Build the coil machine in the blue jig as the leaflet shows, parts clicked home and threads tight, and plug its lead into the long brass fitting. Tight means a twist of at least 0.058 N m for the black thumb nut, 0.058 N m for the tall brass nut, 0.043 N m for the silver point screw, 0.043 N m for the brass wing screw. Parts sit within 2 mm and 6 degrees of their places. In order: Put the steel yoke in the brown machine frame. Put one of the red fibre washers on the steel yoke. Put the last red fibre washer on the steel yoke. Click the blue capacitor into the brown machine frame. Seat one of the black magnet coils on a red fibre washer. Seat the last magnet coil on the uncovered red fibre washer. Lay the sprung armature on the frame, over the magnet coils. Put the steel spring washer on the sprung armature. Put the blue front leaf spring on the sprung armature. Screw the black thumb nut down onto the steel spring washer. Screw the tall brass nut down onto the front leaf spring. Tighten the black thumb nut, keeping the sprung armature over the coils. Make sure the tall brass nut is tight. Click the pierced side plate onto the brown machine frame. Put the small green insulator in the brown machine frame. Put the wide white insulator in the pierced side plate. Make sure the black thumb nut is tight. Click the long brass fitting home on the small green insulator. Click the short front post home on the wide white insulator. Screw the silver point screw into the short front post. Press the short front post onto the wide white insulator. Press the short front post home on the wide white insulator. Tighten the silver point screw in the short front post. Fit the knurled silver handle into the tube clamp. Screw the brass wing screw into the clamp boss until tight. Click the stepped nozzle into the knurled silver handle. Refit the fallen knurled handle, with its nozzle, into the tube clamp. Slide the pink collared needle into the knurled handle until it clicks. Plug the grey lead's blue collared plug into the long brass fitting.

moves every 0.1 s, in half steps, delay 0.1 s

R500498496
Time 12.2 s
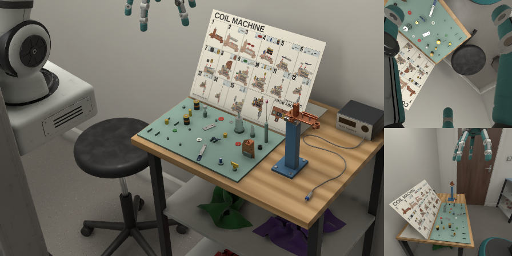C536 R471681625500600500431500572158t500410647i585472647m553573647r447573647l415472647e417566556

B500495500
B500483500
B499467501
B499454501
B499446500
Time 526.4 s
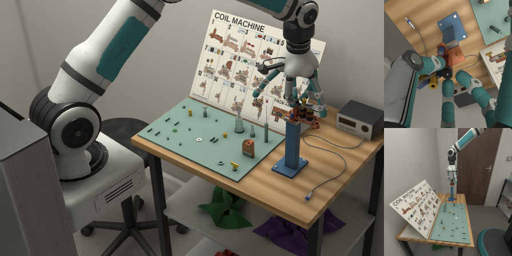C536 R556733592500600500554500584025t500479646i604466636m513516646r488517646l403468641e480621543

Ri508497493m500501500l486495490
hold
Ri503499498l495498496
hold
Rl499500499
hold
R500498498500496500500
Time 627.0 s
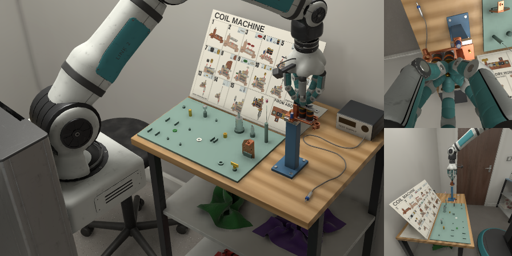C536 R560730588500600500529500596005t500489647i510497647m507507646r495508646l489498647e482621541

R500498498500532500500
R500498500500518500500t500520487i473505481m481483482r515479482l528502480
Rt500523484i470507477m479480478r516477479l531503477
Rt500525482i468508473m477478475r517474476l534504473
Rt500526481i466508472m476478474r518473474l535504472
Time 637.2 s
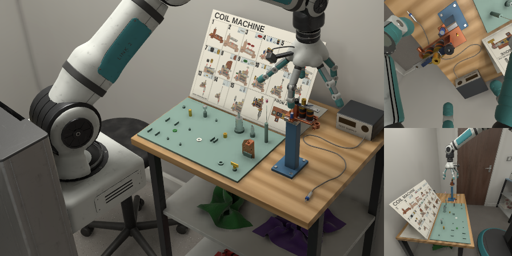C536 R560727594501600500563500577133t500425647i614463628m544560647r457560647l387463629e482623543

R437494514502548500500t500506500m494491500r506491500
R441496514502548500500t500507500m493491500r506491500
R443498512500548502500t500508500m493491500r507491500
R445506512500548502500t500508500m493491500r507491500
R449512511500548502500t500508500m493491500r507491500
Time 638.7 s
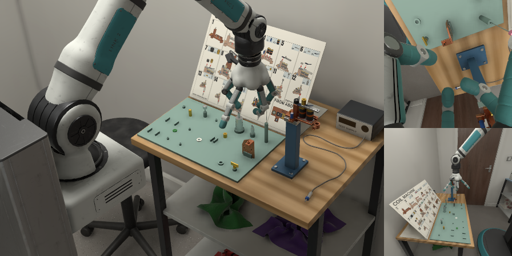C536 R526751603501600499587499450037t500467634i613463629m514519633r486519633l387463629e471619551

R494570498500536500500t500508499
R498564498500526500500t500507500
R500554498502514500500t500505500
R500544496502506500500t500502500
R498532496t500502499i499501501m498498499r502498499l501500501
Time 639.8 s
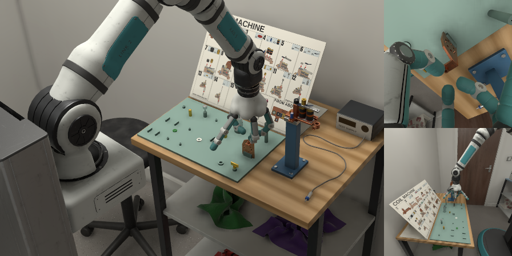C536 R525770603500600500574500433024t500480632i613464629m512516632r488516632l387463629e478630558

R500512498500498500500
R502528498500496500500
R502532498500496500500
R500524498
R498512496
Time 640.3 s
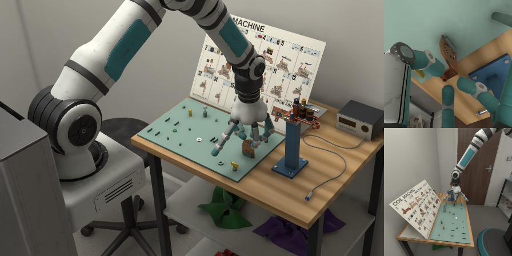C536 R526776603500600499576499435024t500480632i613464629m512516632r488517632l387463629e480634560

hold
hold
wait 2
Rt500504500m498497500r502497500
Rt500505500m497496500r503496500
R500498498
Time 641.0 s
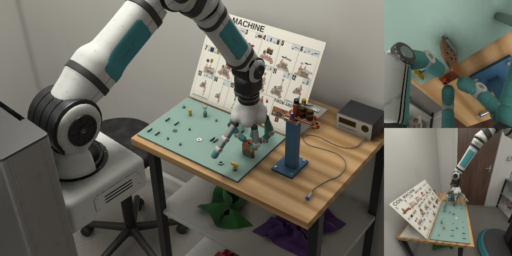C536 R525777603500600499576499435021t500482632i613464629m511515632r489516632l387463629e480634560

Rt500505500m497496500r503496500
Rt500505500m497496500r503496500
Rt500500501m500499500r503496500
Rt500501498i499500501m499498498r501498498
Rt500503496i495501504m498497496r502497496l503501503
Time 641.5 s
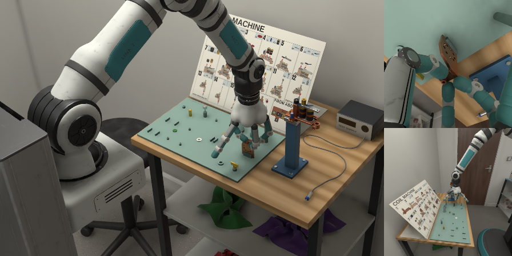C536 R525777603500600499576499435013t500486633i613464629m509512634r492512634l387463629e480634560

Rt500506495i494501505m497496496r502496495l506502505
Ri494502505l506502505
Rt500505497i494502505l506502505
Ri494502505m498495497l506502505
Ri494502505l506502505
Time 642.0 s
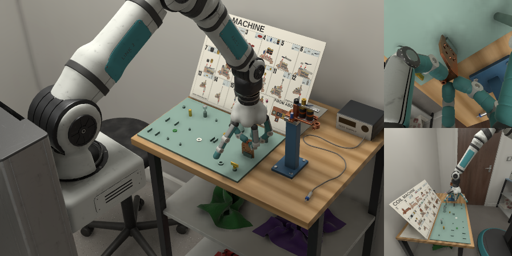C536 R525777603500600499576499435013t500486632i606466635m508513632r492512633l394465635e480634560

Ri494502504r502495496l506502504
Ri494502504l504502503
R500492498i495502503
R500482498i494502503l504501502
R500472498
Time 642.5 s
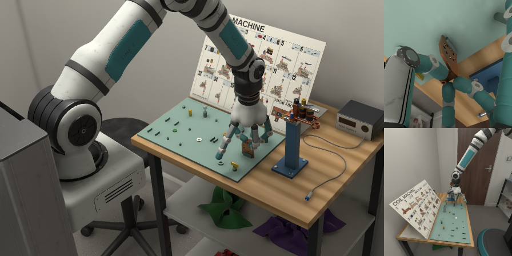C536 R525776603500600499576499435013t500486632i597469641m508512632r492512632l401468640e479633559

R500468498i495501502r501495497
R500474498i495501502l504501502
hold
Rm499495497l504502502
hold
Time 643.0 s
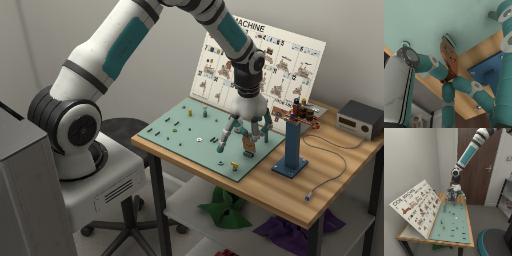C536 R525771603500600499576499435013t500486633i590471644m508512632r492512632l407470643e478630558

Rt500506496l503501501
hold
R498496498
R498490498
R496482502r500496498
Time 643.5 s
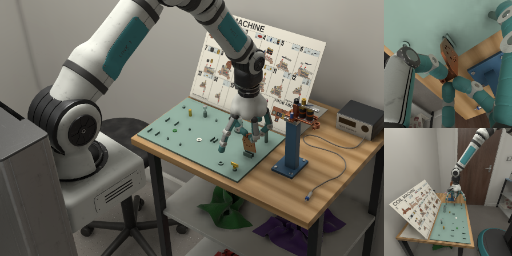C536 R525771603500600499576499435013t500486633i589471645m508512632r492512632l411471645e478630558

R493474510
R487464523502500504500
R478450537505498508500
R485432541505498510500
R512416525507500512500
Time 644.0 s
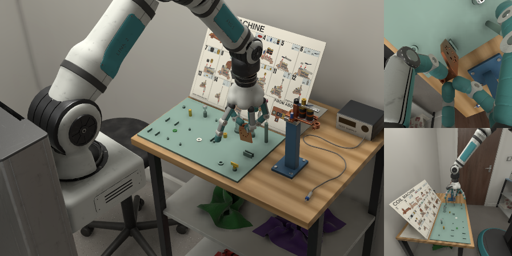C536 R523763609498600501576502435012t500486633i589471645m508512632r492512632l411471645e475626558

R546408503509500515500
R571414483509498515500
R582422471507498514500
R586430462505500510500t500507494m500495497r499496498
R588434458
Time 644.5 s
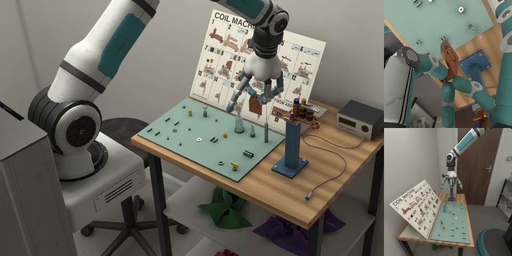C536 R537739609485599508576516437012t500486633i589471645m508512632r492512632l411471645e479623549

R587438456500500502500
R587440452
R589446448
R583460443
R562488440
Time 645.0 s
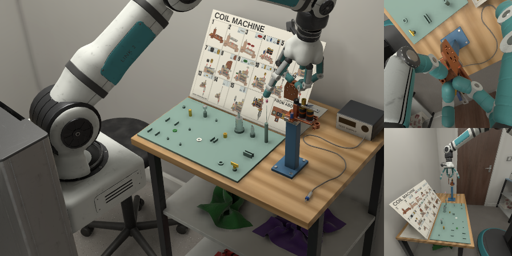C536 R560724596483598508576518437012t500486633i589471645m508512632r492512632l411471645e488629542

R538512443m501495497r498496499
R513524459
R496524476
R491514491
hold
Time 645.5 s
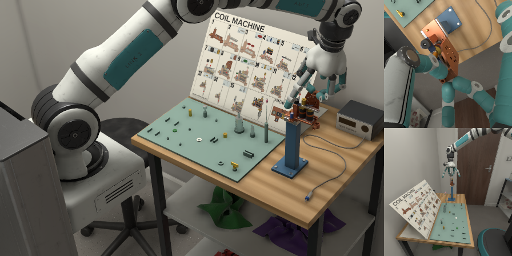C536 R567728585483598508576518437012t500486633i589471645m508512632r492512632l411471645e491630539

hold
R498500498502500502500
R498502494504502506500
R498502494m502495499r497496500
R498502494
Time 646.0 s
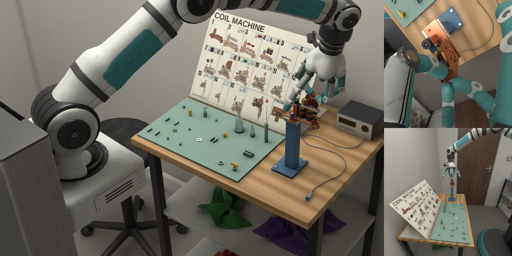C536 R567729585482598509575520437012t500486633i589471645m508512632r492512632l411471645e492631539

hold
hold
hold
R500502498
R500504498
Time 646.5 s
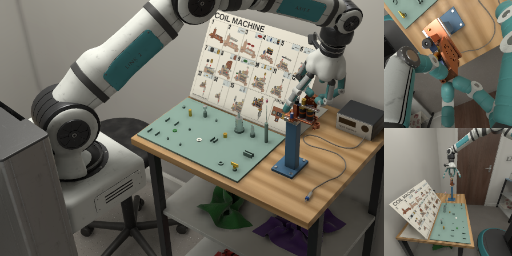C536 R567729585481598510575521437013t500486633i589471645m508512633r491512633l411471645e492631538

R498504498
R498502498
hold
hold
hold
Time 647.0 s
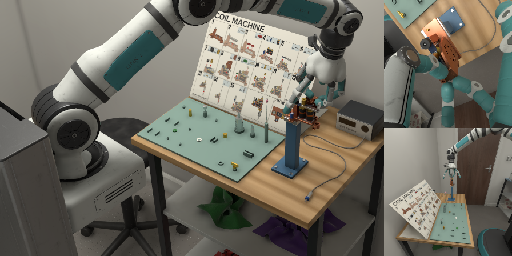C536 R567730585481598510575521437013t500486633i589471645m508512633r491512633l411471645e492631538

R500496498500500498500
R500496496498500496500
R500496496496500494500
R500498498496500494500
hold
hold
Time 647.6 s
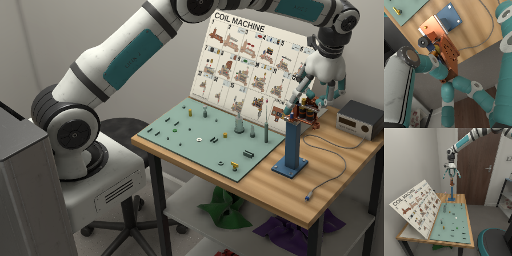C536 R567730584485599507575516436013t500486633i589471645m508512633r491512633l411471645e491630539

hold
R498498498496500496500
R496496498494500494500
R494496502494500494500
R494498502494500492500
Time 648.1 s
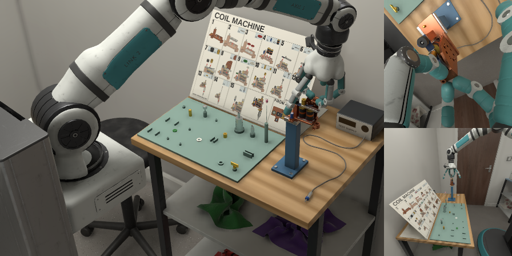C536 R567730584487599504576512436013t500486633i589471645m508512633r491512633l411471645e490630539

R494500502494500492500
R494498502494500492500
R494500502
R496498500
hold
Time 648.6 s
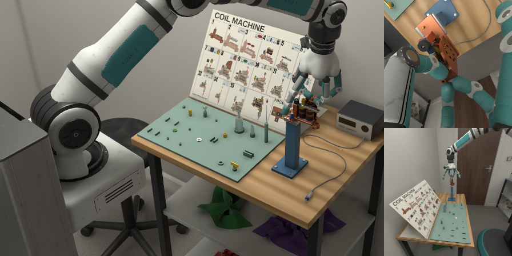C536 R566731585492600499576505435013t500486633i589471645m508512633r491512633l411471645e488628541

hold
R498500498t500508493i501500500m501493496r500494497l499500500
Rt500512489i503499499m499489492r502490493l497499499
R498502500t500515487i502500499m497487490r504488491l499500499
R498502500i500501500l501500500
R498504500t500516487i498501501m497486490r505487491
R498506500
R498508500
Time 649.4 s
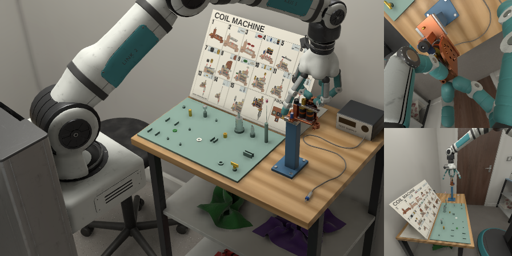C536 R566731585493600500576505435013t500486632i590471644m508512633r491512633l410470644e488628541

R498510500
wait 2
R496512500t500518484m495484488r506485488l501501501
R496516502
R494518502m495484487
R494520502t500517486m491486487r510486487
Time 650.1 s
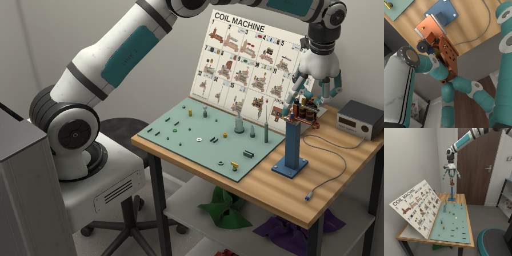C536 R566731585493600500576505435013t500486632i589471645m508512633r491512633l411471645e488628541

R494522504
R494524504
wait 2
R496526504
R496528504
hold
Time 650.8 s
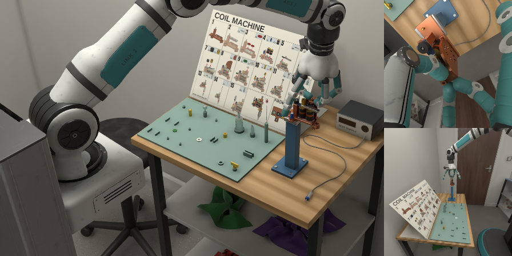C536 R566732585493600500576505435013t500487631i589471645m508513632r493513632l411471645e488628542

hold
hold
R498520502
R498514500
R500508498
R500502498
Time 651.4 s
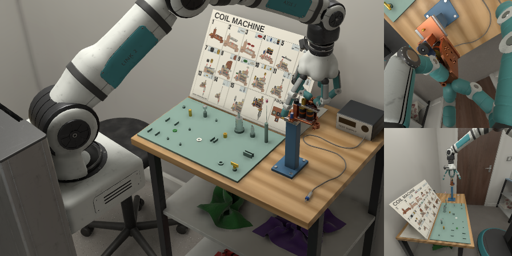C536 R566732586493600500576505435011t500488630i589471645m506512631r494512631l411471645e488628542

R500498496
R500494496
R500492496
R500492496
hold
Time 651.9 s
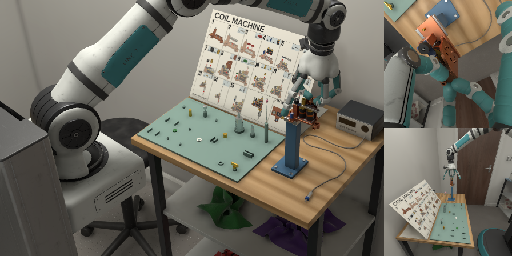C536 R566731586492600500576506435010t500488631i589471645m506512632r494512632l411471645e488628541

hold
Rt500508494m496493494r504493494
Rt500500499m500499500r500499500
Rt500499500m500501500r500501500
Rm500501500r499501500
Rt500499500m500501499
R500494498500500498500t500498500m500501499r499502499
